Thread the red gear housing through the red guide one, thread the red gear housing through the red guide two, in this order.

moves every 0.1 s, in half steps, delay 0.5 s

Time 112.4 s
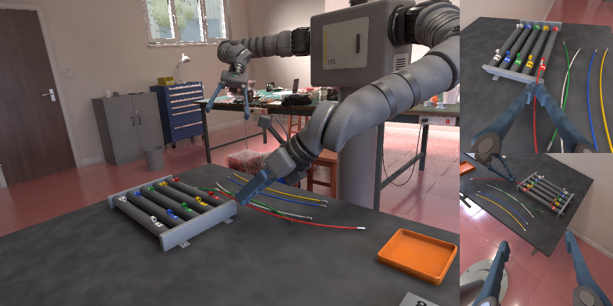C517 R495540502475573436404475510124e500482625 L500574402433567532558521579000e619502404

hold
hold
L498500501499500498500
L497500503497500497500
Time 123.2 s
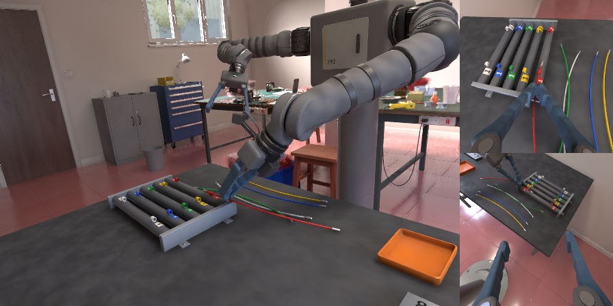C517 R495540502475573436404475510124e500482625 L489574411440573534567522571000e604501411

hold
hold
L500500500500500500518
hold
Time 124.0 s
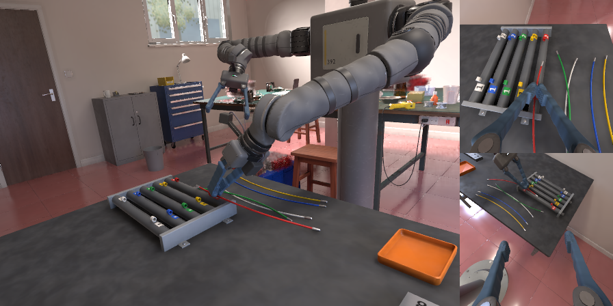C517 R495540502475573436404475510124e500482625 L484574416442573537571521568000e598502416

hold
hold
L497498503504500499500
L489494512506500498500
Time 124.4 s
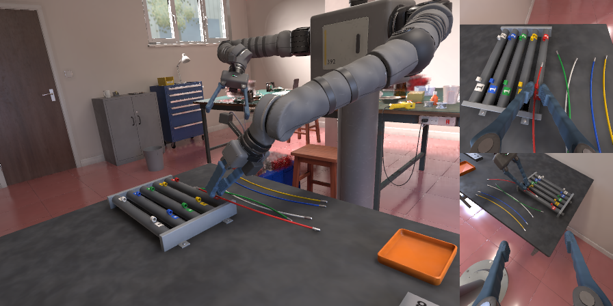C517 R495540502475573436404475510124e500482625 L484574416442573537571521568018e598502416

L478492524510500497500
L464496535512500495500
L464502535510500497500
L473510527506500498500
L486510514
L494508505
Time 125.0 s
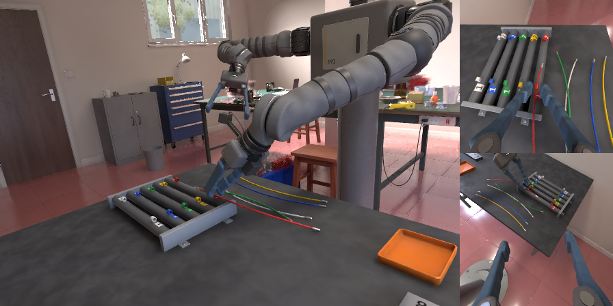C517 R495540502475573436404475510124e500482625 L483574417443572539571519568018e595502418

hold
hold
L500502500500500500482
hold
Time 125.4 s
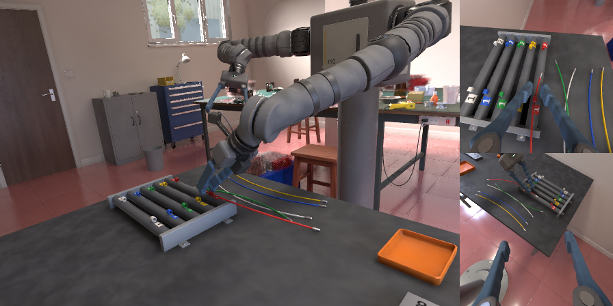C517 R495540502475573436404475510124e500482625 L478574422444571543571514569018e588504426

hold
hold
hold
hold
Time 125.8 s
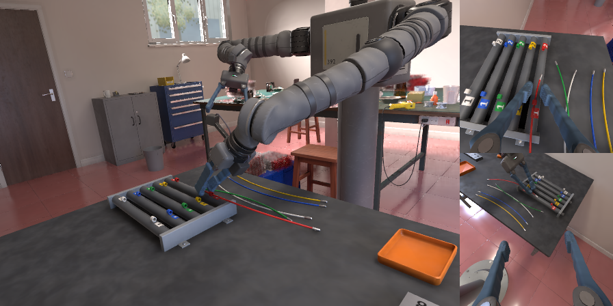C517 R495540502475573436404475510124e500482625 L477575423444571543571514569018e587505427

L491498508498500501500
L475494526495500504500
L467494535495500504516
hold
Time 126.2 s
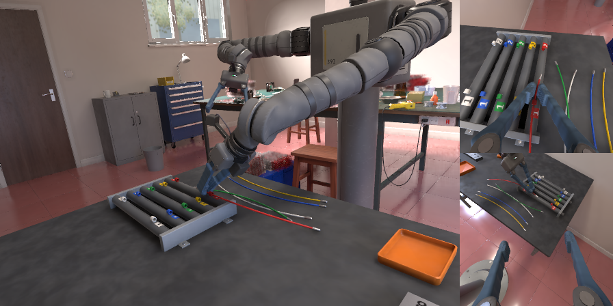C517 R495540502475573436404475510124e500482625 L477575423444571543571514569001e587505427

L487498513
L496498501498500501500
hold
L500500500
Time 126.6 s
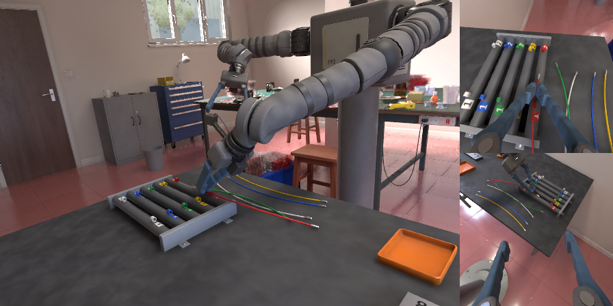C517 R495540502475573436404475510124e500482625 L474574427443571542571517569001e586505428

hold
hold
L509502490502500499500
L527504473505500496500
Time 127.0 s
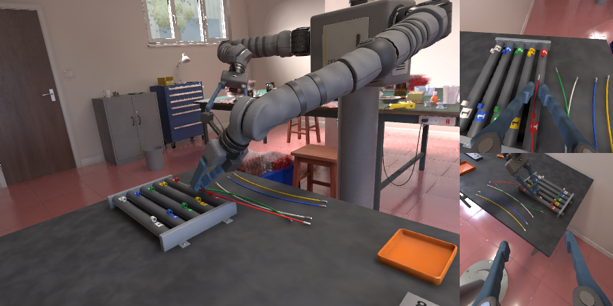C517 R495540502475573436404475510124e500482625 L473574428443571541571517568018e585504429

L533506465506500495482
L525504474
hold
hold
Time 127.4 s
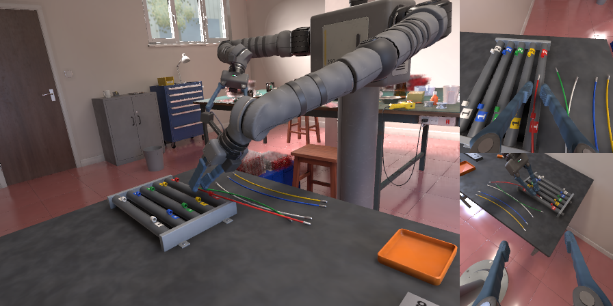C517 R495540502475573436404475510124e500482625 L473574427443571541571517568018e586504429

hold
hold
L494500505496500501500
L484498516490500503500
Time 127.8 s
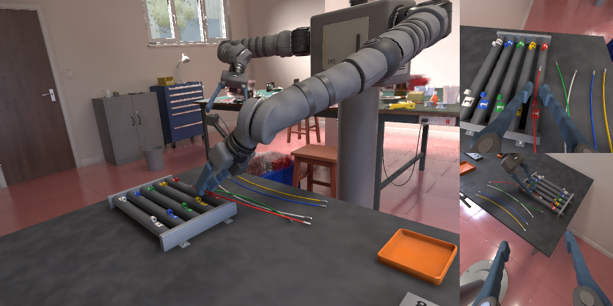C517 R495540502475573436404475510124e500482625 L477575423444571543571514569002e587505427

L475498526484500506500
L469498531480502507500
L467498532478502508500
L466500534478502508500
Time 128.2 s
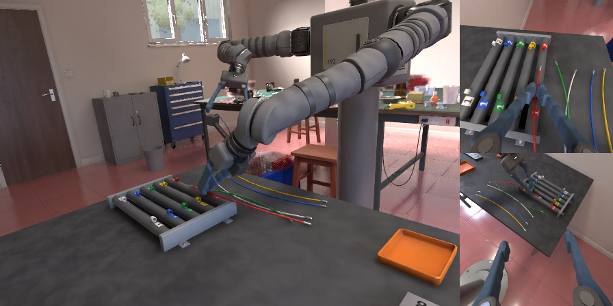C517 R495540502475573436404475510124e500482625 L477575423444571543571514569002e587505427

L472500529482500507500
L481500518488500505500
L492500506
hold
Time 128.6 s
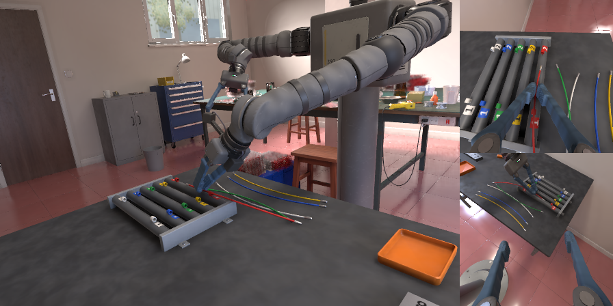C517 R495540502475573436404475510124e500482625 L472575428442574535571525566002e587503426

hold
L497498503504500502500
L494496505505502503500
L492496506
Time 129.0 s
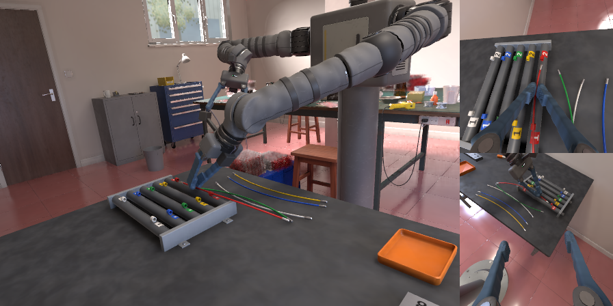C517 R495540502475573436404475510124e500482625 L469575431440575530571531564002e586501427

L495498504503500503500
hold
hold
hold
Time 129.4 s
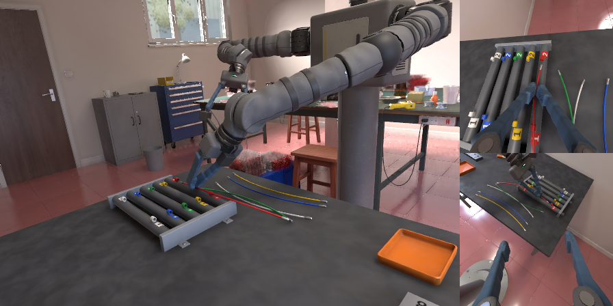C517 R495540502475573436404475510124e500482625 L469574431440574531570531564002e586502427

hold
L500498503501502502500
L498496507501504502500
L496496508
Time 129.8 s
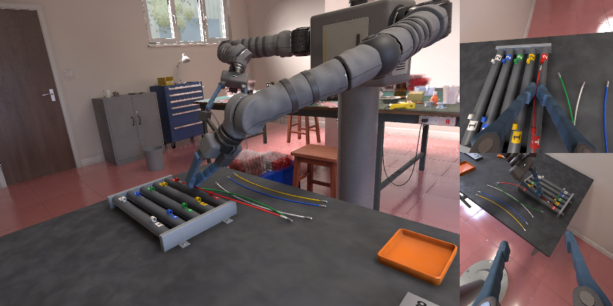C517 R495540502475573436404475510124e500482625 L468574432439572532570531564002e586503427

L494498508
L491500508500502500500
L489500509
hold
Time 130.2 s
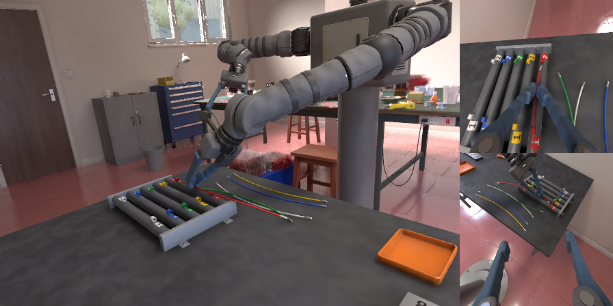C517 R495540502475573436404475510124e500482625 L468574432439572533570531564002e587503427

hold
hold
L498498501
hold
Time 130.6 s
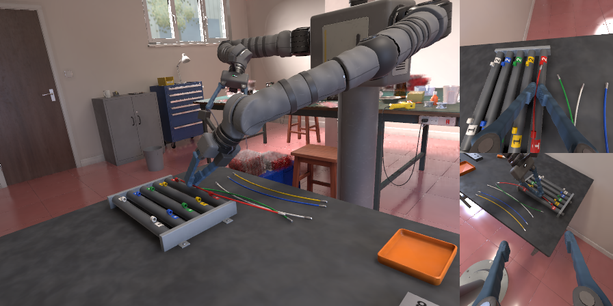C517 R495540502475573436404475510124e500482625 L467574434439572534571531563002e585503429

hold
hold
hold
L490500513504502502500
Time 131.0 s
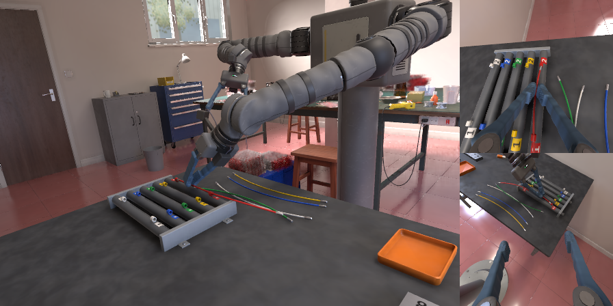C517 R495540502475573436404475510124e500482625 L466574434439572534571531563002e584503430

L479502525507504505500
L469502538504504507500
L466504541496504508500
L466504541489504512500
L468504540485504513500
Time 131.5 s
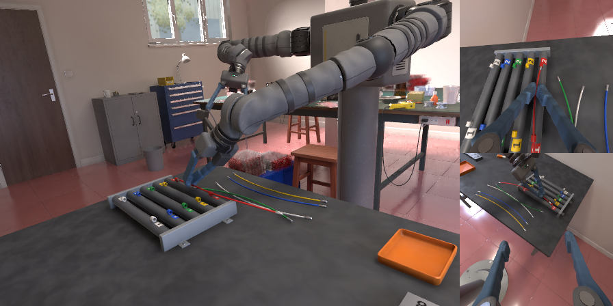C517 R495540502475573436404475510124e500482625 L466573434439572534571531563002e584504430

L479502528488502510500
L488500517
hold
hold
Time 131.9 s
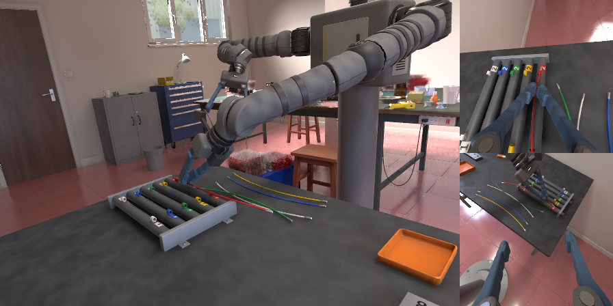C517 R495540502475573436404475510124e500482625 L461574441437569536572534561002e580506437

L500500500
hold
hold
L500500500500500500516
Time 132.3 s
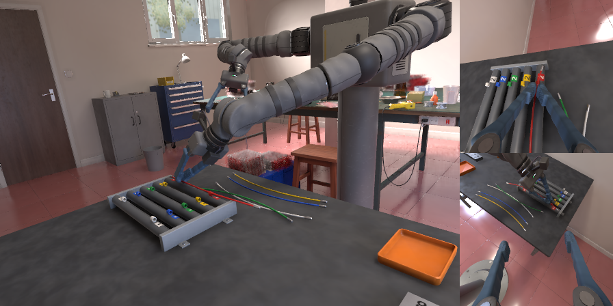C517 R495540502475573436404475510124e500482625 L458574445434568533571541558002e580506437

hold
hold
hold
hold
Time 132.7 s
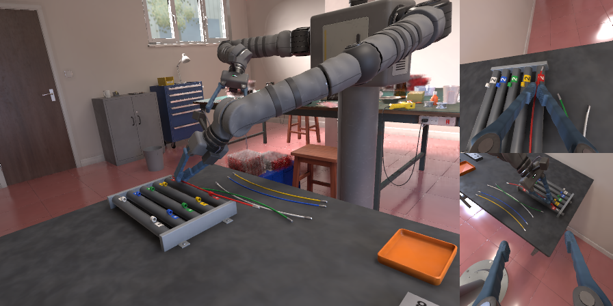C517 R495540502475573436404475510124e500482625 L458574445434568533571541558002e580506437

L502486496
L505468493500500500519
L516438494e523446447
L533418502500500500528
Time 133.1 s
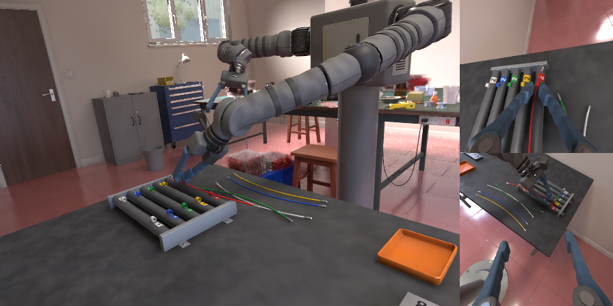C517 R495540502475573436404475510124e500482625 L458574445434568533571541558018e580506437

L549406506
L568408506500502500521
L569420505502502499500
L564434504
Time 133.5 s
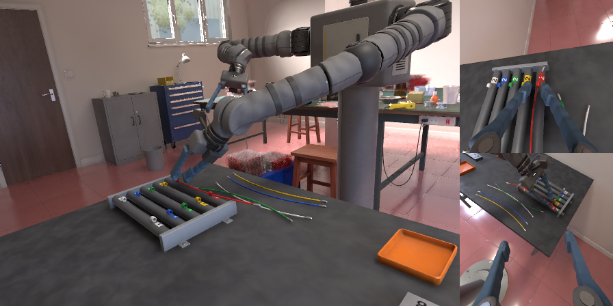C517 R495540502475573436404475510124e500482625 L458571444434568533571541558037e581503433

L545458504
L525478502
hold
hold
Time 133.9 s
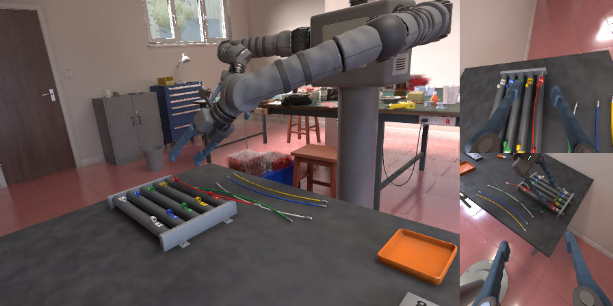C517 R495540502475573436404475510124e500482625 L466556445434568532570542558074e591488419

hold
hold
hold
hold
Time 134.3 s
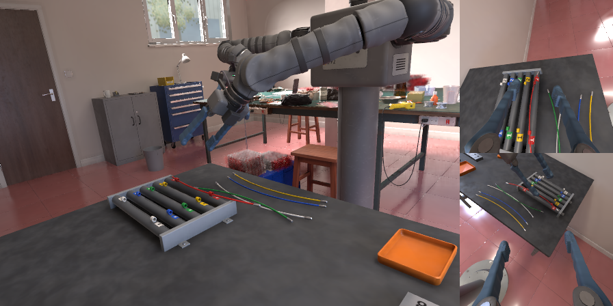C517 R495540502475573436404475510124e500482625 L474549445434568533571541558074e596482415

hold
hold
hold
hold
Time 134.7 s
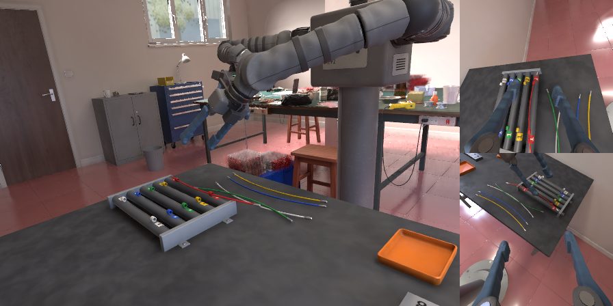C517 R495540502475573436404475510124e500482625 L474549445434568533571541558074e596482415

hold
hold
hold
hold
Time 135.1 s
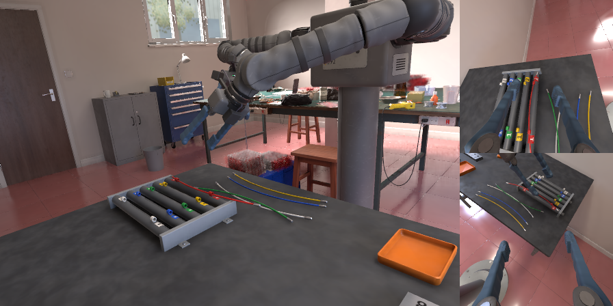C517 R495540502475573436404475510124e500482625 L474549445434568533571541558074e596482415

hold
hold
hold
hold
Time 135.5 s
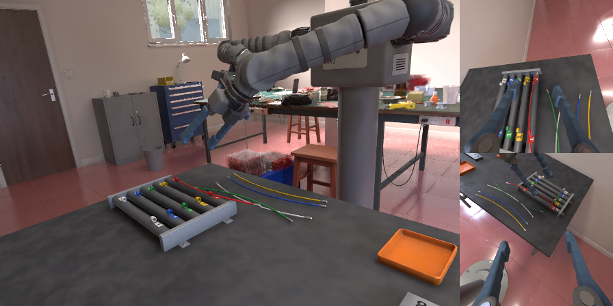C517 R495540502475573436404475510124e500482625 L474549445434568533571541558074e596482415

done
